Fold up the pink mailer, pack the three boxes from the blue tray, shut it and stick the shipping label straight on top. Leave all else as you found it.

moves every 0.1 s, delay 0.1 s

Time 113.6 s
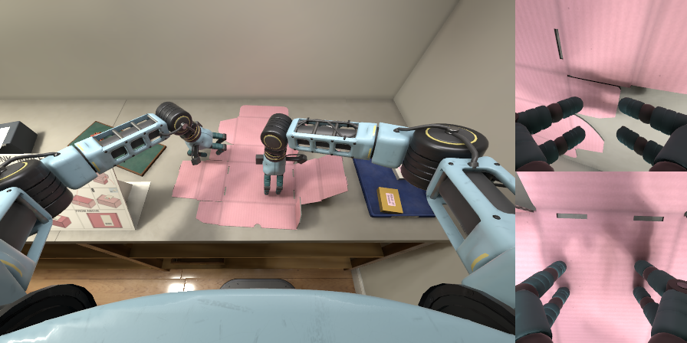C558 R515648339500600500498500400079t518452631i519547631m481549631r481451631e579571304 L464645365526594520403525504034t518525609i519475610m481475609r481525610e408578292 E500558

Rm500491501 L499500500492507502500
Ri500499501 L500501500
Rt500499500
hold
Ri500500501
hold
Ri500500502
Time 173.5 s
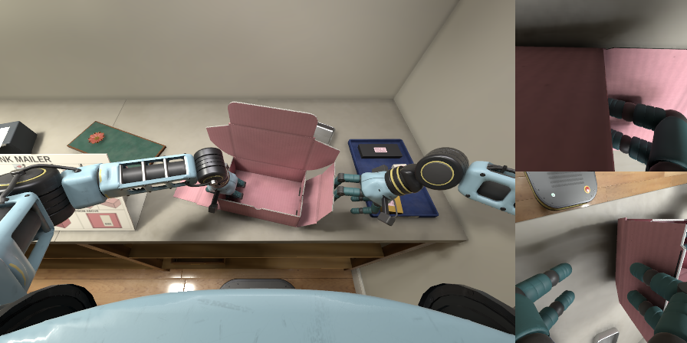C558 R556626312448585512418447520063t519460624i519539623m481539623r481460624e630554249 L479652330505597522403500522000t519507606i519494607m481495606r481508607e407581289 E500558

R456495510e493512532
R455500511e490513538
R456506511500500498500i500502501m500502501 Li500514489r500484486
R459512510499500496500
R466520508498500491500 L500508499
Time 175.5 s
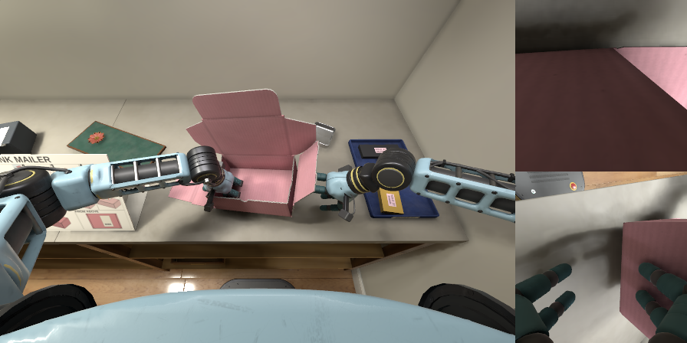C558 R544634314448585512418447520074t519460623i519550624m481550624r481461623e627560261 L477651330507597522403502523000t519508607i519494606m481495607r481509608e405580288 E500558

R532515491499500494500i500502499m500495499 L500506499502500505500
R535511491498500492500i500499499m500491499 L500506499
R538508491498500491500i500497499m500491499 L499506499
R539507490497500490500i500496499 L499507499
R540504490497500489500i500495499 L499508499t500490493i500514488m500514487r500485488
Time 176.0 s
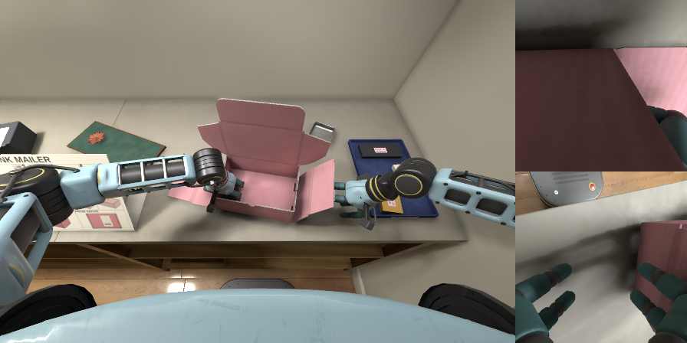C558 R560639311458590510412456521071t519460623i519547623m481541623r481461623e629557253 L477652330503597523403497523000t519508607i519495606m481495607r481508607e407581289 E500558

R542500489497500489500i500494500 L499509499
R543495490497500489500i500494500 L499510499t500490492i500513489m500513488r500484487
R541490490498500490500
R531480492
R519470495499500498500
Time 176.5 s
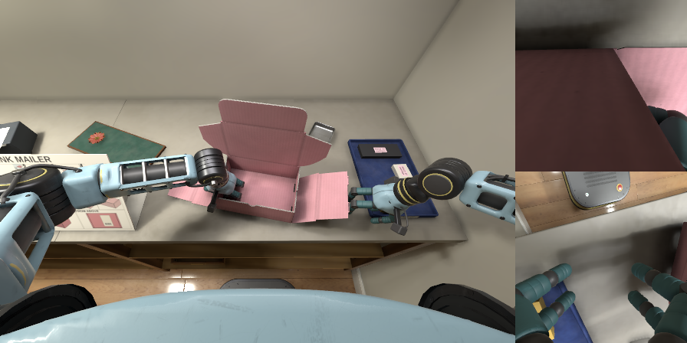C558 R579637306471595507407470522064t519460623i519540623m481540623r481461623e630551244 L477652331502597524403497523000t519508607i519495605m481495606r481508607e407581290 E500558

R509474498
R502485500500500501500
hold
hold
hold
R487485505498499492500
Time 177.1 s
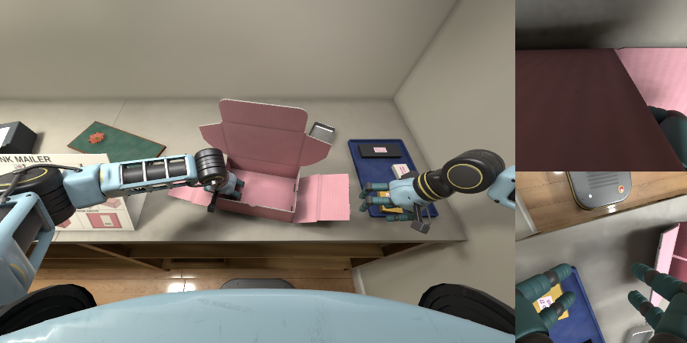C558 R581630306471595507407470522064t519460623i519540623m481540623r481461623e630549240 L477652331502597524403496523000t519508607i519495605m481495606r481508607e407581290 E500558

R474471509497497486500
R459465516500498483500
R451470520504500485500
R445474522508501487500e485515564
R444476522510501488500e476512569
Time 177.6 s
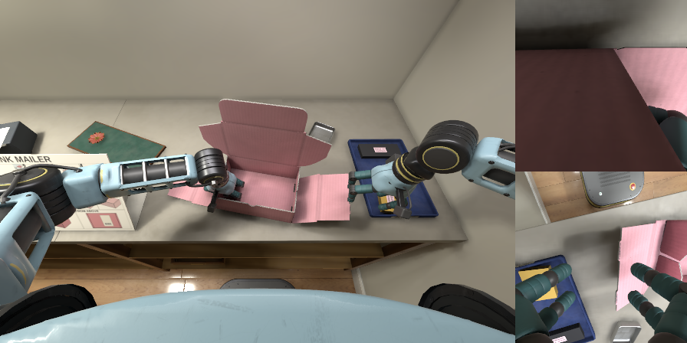C558 R567618311490599508403489520064t519460623i519540623m481540623r481461623e628555260 L477652331502597524403496523000t519508607i519495605m481495606r481508607e407581290 E500558

R444478523514501489500e471508567
R444481525518501491500
R444484527521501492500
R447486528523500493500
R462490529520500494500
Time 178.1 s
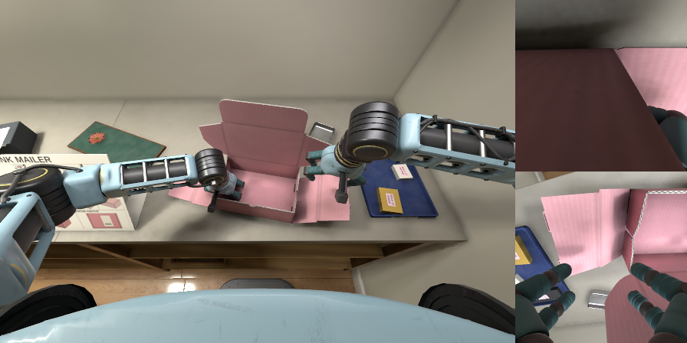C558 R543609323506594532402500521064t519460623i519540623m481540623r481461623e611559289 L477652331502597524403496523000t519508607i519495605m481495606r481508607e408581290 E500558

R480494529516500496500
R496498531
R504500532
R507503533
R507504530501500500500
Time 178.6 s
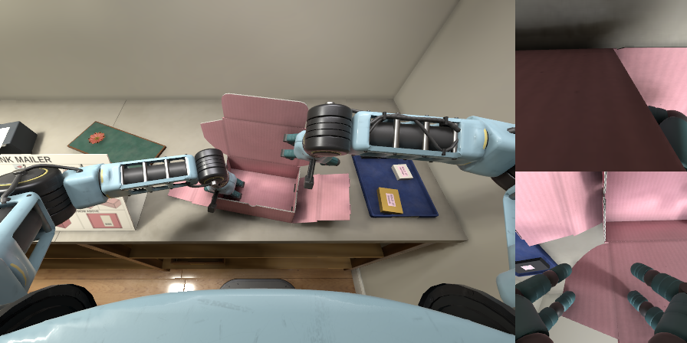C558 R536607337511587548402501521064t519460623i519540623m481540622r481461623e605560294 L478652331502597524403497523000t519508607i519495605m481495606r481508607e408581290 E500558

R503503514m500500501e501497500
R499499495
R496497482500500500500
R495497477499500501500
R494498475496500501500
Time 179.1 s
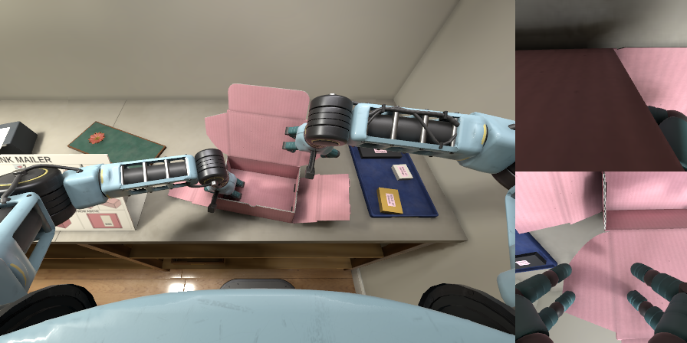C558 R537607339511587549402500521064t519460623i519540623m481539623r481461623e605559294 L478653331502597524403496522000t519508607i519495605m481495606r481508607e408581290 E500558

R494499475495500501500
R496500482
R498500491498500500500
hold
hold
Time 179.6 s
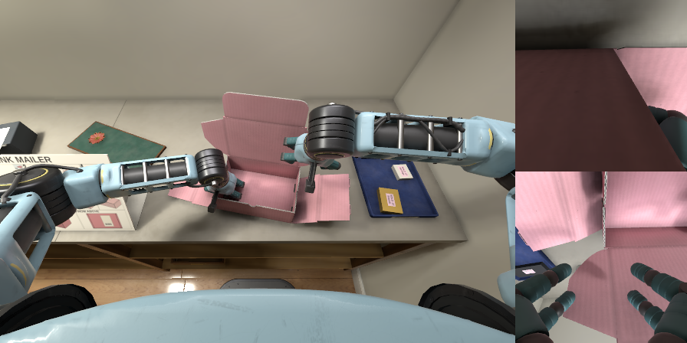C558 R535607331510589545402500521064t519460623i519540623m481540623r481461623e605559293 L478653331502597523403496523000t519508606i519495605m481495606r481508607e408581290 E500558

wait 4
R500501500
hold
hold
hold
R511504488490499505500t500506495i500491492m500492492r500508492
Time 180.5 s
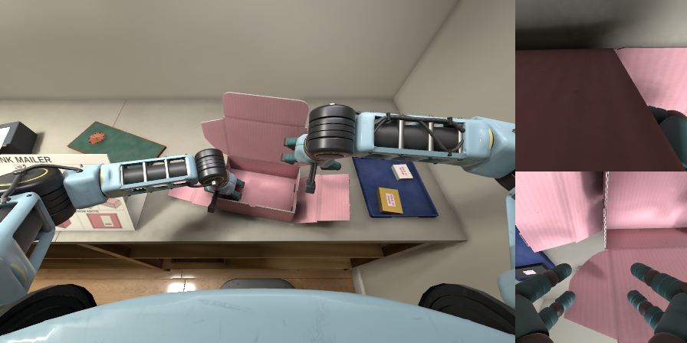C558 R536607331510589545402500521064t519460623i519540623m481540623r481461623e605559293 L478653331502597523403496523000t519508606i519495605m481495606r481508607e408581290 E500558

R523509477481499511500t500514487i500486487m500487487r500513487
R533513471478498517500m500488488
R537516471479497520500t500504496i500499498m500498498r500501498
R541518475484496524500t500504499i500493497m500493497r500507497
R543521478489496527500t500502498i500497497m500498497r500503497
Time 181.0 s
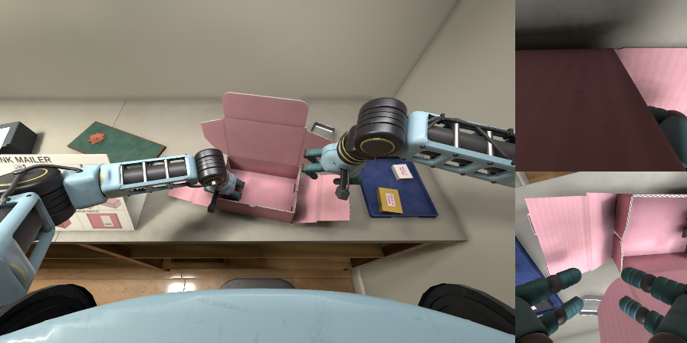C558 R549614319485597517404481519039t519473612i519528613m481528613r481472613e623558271 L477653331502597523403497523000t519508606i519495605m481495606r481508607e407581290 E500558

R543523482493498528500i500498497m500498497r500502497
R539526485495498525500t500499500i500500499m500500499r500500499
R526532491498499518500t500505497i500492496m500492496r500508496
R510536497500500510500t500500499i500500499m500500499r500500499
R490532502500500504500t500499500i500502500r500499500
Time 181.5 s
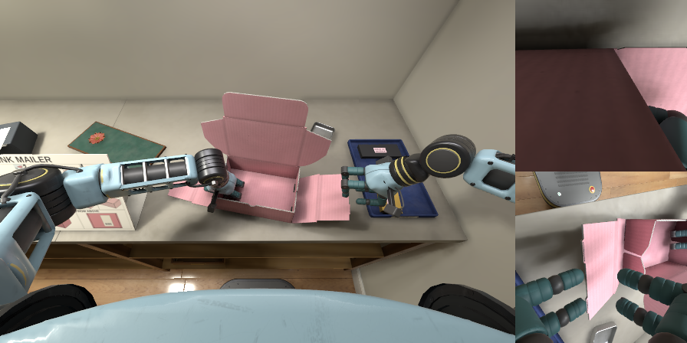C558 R562626313452587510415451518028t519477608i519521608m481522608r481479608e630553249 L477653331502597523403496523000t519508606i519495605m481495606r481508607e407581290 E500558

R475522505
R467503507500500498500i500502501r500498501
R467487507499500496500
R467476507499500494500
R465472507499500492500e490506532
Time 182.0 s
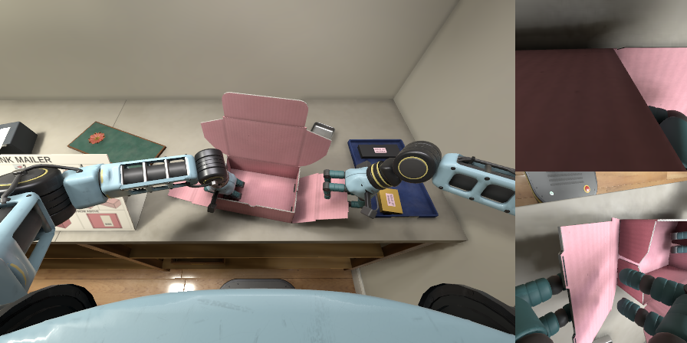C558 R550627315454589509413454519034t519475610i519525609m481525609r481475609e628559259 L477653331502597523403497523000t519508606i519495605m481495606r481508607e407581290 E500558

R461474508499500491500e485505541
R458477509498500490500
R455484510497500489500
R454490510497500488500
R455498509497500485500
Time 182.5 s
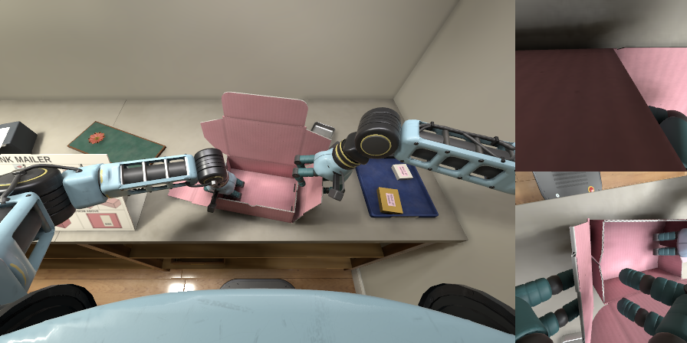C558 R532618319469595506407469520034t519475610i519525609m481525609r481475609e616562281 L477652331502597523403497523000t519508606i519495605m481495606r481508607e407581290 E500558

R458504508497500482500
R463512508496500478500
R467518507495500476500
R473524505495499475500
R478526503496499477500t500501499
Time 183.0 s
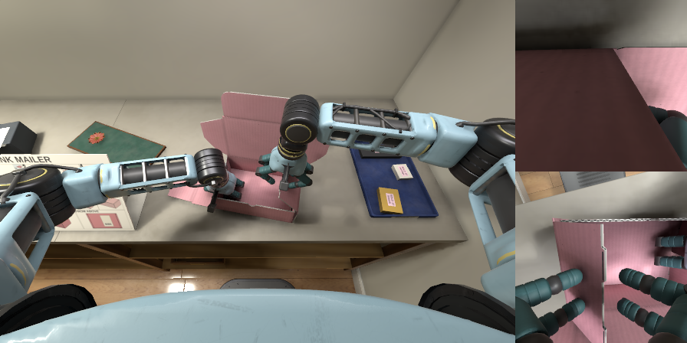C558 R517624322503600498402503521034t519474610i519525609m481525609r481475610e589564302 L478652331502597523403497523000t519508606i519495605m481495606r481508607e408581290 E500558

R486519502498500484500e458501514
hold
R498503500500500498500
Rr500501499
hold
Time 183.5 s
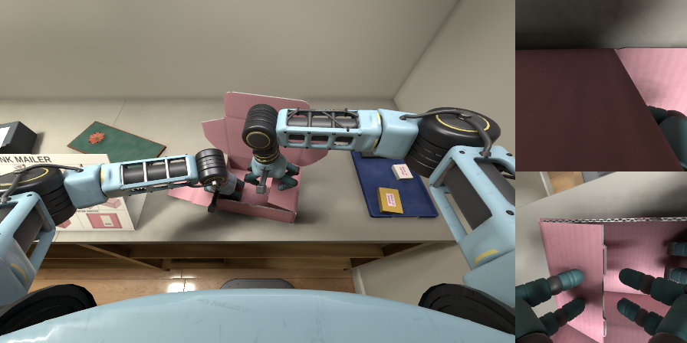C558 R514629323518598496404518521034t519475609i519525609m481525609r481474610e578564306 L477652331501597524403496522000t519508607i519495605m481495606r481508607e408581290 E500558

Rr500501499
R501499500500500502500
R508490499502500510500t500499501r500501500 L497509499
R518481497503500519500 L495509499
R532478494504500523500 L494509499
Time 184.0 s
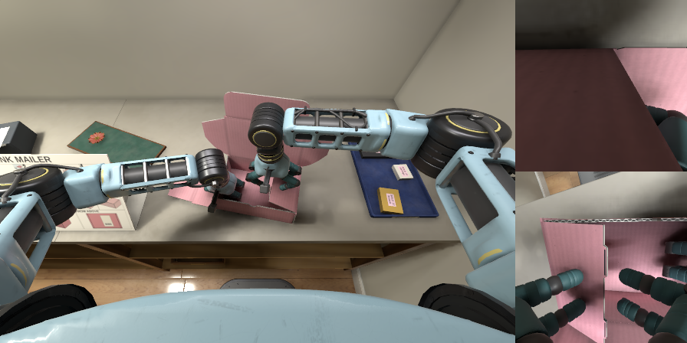C558 R518624322503600499402503521034t519475610i519525609m481525609r481476609e586564303 L477652330502597524403496522000t519508606i519495605m481495606r481508607e408581289 E500558

R541481492504500522500 L494509500
R546487490504500518500
R547492489503500515500
R547495489502500510500
R547494490501500506500
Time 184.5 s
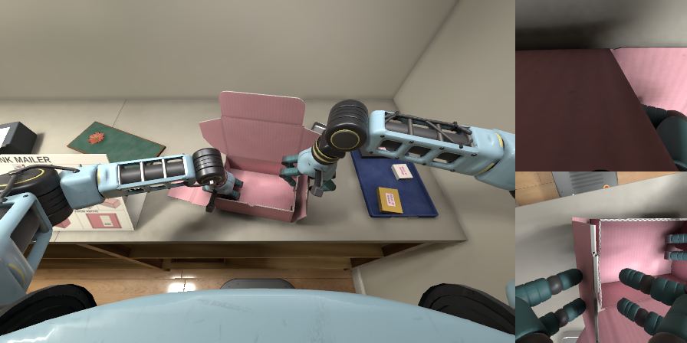C558 R536620318479598504405478521034t519475610i519525609m481525609r481476609e615561282 L476652331502597523403497522000t519507606i519495605m481495606r481508607e406581289 E500558

R545489491r500499500 L495509499
R544484491
R547486490
R552492489
R552505488
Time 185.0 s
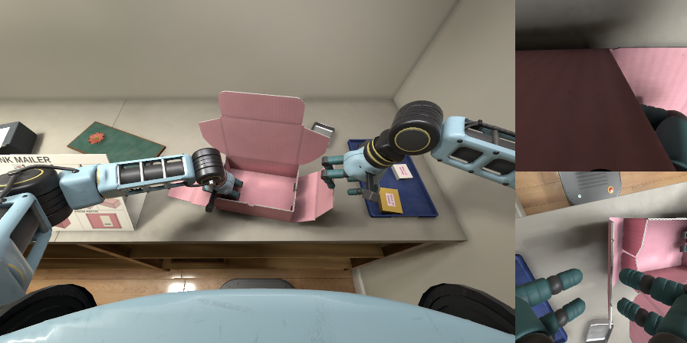C558 R558615314476597505405475520034t519475610i519525609m481525609r481475609e627555260 L476652331502597523403497522000t519507606i519495605m481495606r481508607e406581289 E500558

R548515489
R531514493
hold
hold
hold
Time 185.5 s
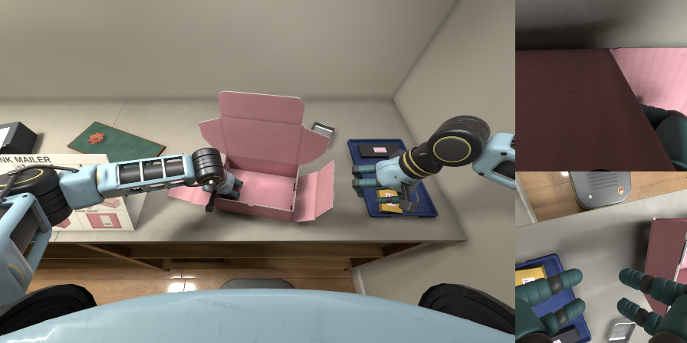C558 R571619311476597505405476520034t519475610i519525609m481525609r481475609e629552249 L476652331502597523403497522000t519507606i519495605m481495606r481508607e406581289 E500558

hold
hold
hold
R497499500
hold
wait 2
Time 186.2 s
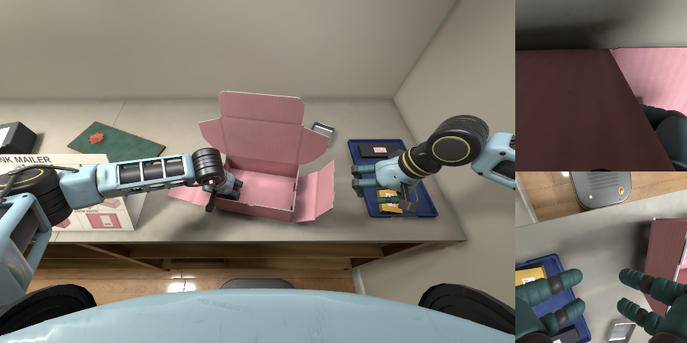C558 R571619311476597504405476520034t519475610i519525609m481525609r481475609e629552249 L476652331502597523403497522000t519507606i519495605m481495606r481508607e406581289 E500558

R495505500501500504500t500497503i500503504m500504504r500497504
R492509501502500508500t500488512i500511512m500511512r500489512
R490513501503500511500t500489512m500510512
R489513502504500512500i500511510m500511510r500489510
R487513502503500512500t500495504i500507505
R486512503503500513500
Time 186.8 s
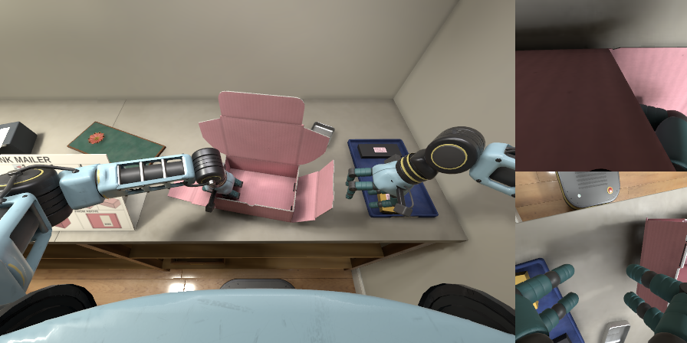C558 R567623312463593508409462519059t519463622i519537622m481537622r481463622e630552247 L476652331502597523403497522000t519507606i519495605m481495606r481508607e406581289 E500558

R484512503503500513500t500498501
R483510503503500512500
R480504503503500510500
R477497504502500507500
R470491506
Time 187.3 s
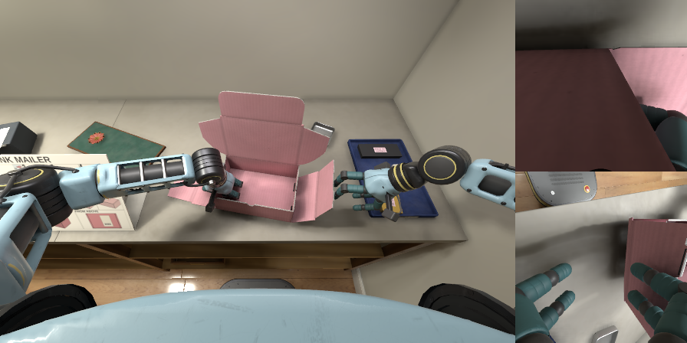C558 R560627313447584511418446517064t519460624i519540624m481540624r481460624e629554249 L476652331502597523403497522000t519507606i519495605m481495606r481508607e406581289 E500558

R464488507
R460490508
R459493508e492509530
R458499508e490509533
R458504509
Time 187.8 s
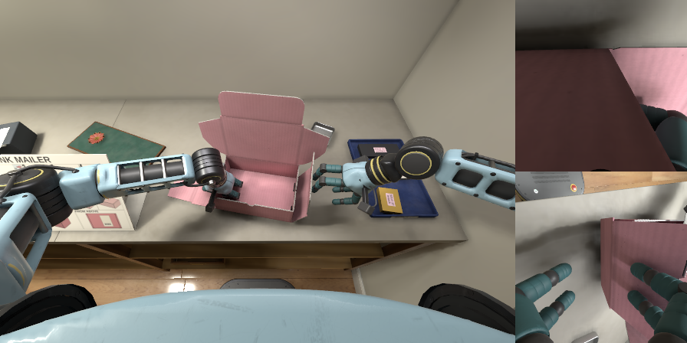C558 R544624316445583512419444517064t519460624i519540624m481540624r481460624e626558261 L476652331502597523403497522000t519507606i519495605m481495606r481508607e406581289 E500558

R460510508500500499500
R464515507499500497500
R471521505498500493500
R478523504498501489500
R486517503499501491500
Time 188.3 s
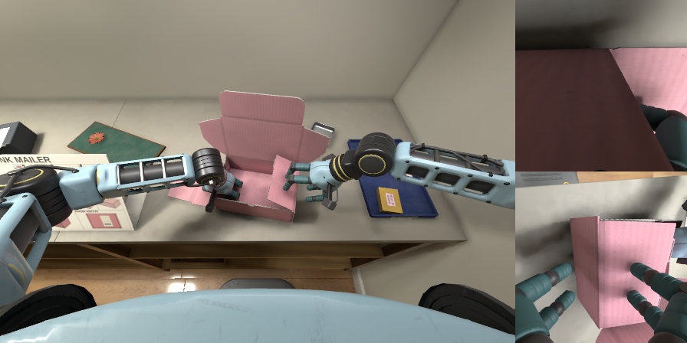C558 R529630320450586510416449518064t519460624i519540624m481539623r481460624e618565277 L476652331502597523403497522000t519507606i519495605m481495606r481508607e406581289 E500558

Rm500501500
R497503500500500498500
hold
Rm500502501
R498501500t500505494i500494493m500494493r500506493
